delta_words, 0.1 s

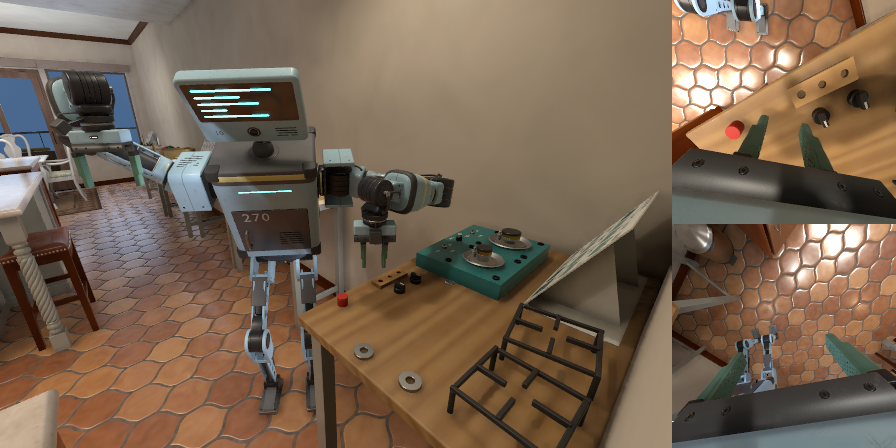R -548 147 724, 0 100 0, -100 0 -6, 110. L 96 401 751, 0 100 1, 100 0 -5, 43. Base. Camera 1343, -1 35 94, 100 2 0

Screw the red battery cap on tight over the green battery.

R right 0 tipaway 0 L left 45 down 9 near 32 ccw 12 B500500500
